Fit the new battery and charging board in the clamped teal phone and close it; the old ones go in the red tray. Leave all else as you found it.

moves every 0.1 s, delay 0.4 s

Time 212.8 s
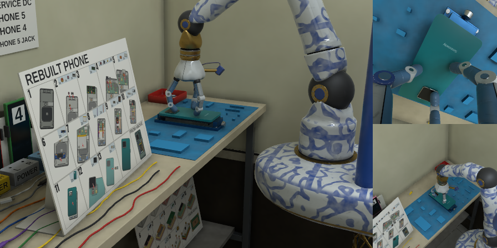C518 R501605621498600501457500410058t500468646i532518647m464521646e564501588

R501506501
R501502501t500500501i498499500
R502497500
Rm501499500
Rm501499500
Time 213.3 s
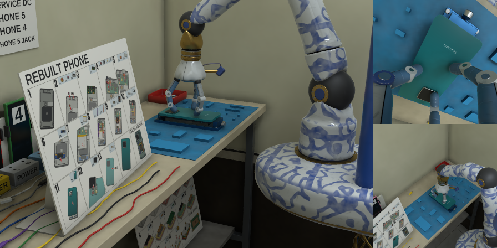C518 R502605621497600500457499410058t500468646i531518646m463521645e564501588

hold
R500499500
R500498500t500485500i511506501m495503501
R500491500t500480500i516509501m490506501
R501483500500501500500t500477499i519511500m486508500
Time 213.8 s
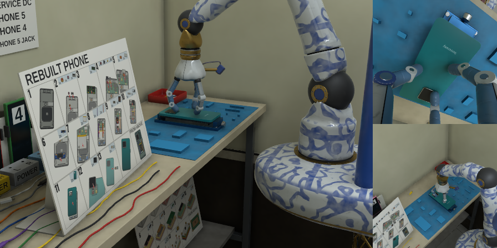C518 R502605621499600501457500410055t500468647i529517646m465520646e564501588

R504475497500504500500t500480499i518510500m484509500
R509470494500507500500t500481500i517510500m484509500
R514469490500511500500t500484500i517510500m484510500
R517473488499514500500t500482500i516509500m484509500
R516480488499514500500i513507499m487508499
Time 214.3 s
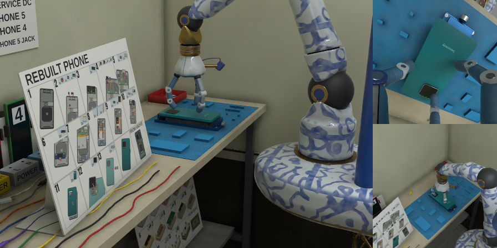C518 R502601621500600501456501410084t500450647i543525647m456525647e566500586

R514487491500511499500t500493500
R508494495500506499500t500495500
R502498498t500498500
hold
R500500500
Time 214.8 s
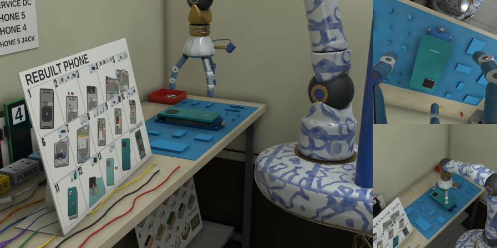C518 R509586616499600501439500421141t500422647i568539647m432539647e575495576

hold
hold
hold
hold
hold
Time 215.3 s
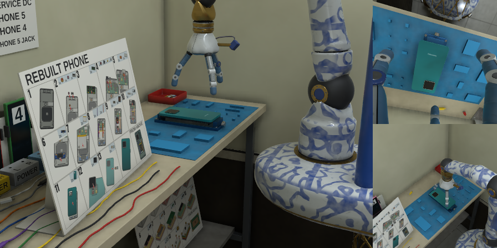C518 R511585614500600501435500424142t500418647i571541646m429541646e577495574

hold
hold
hold
hold
hold
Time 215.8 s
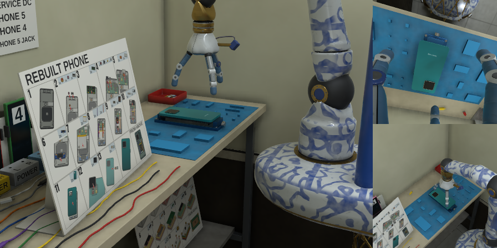C518 R511585614500600501435500424142t500418647i571541646m429541646e577495574

done
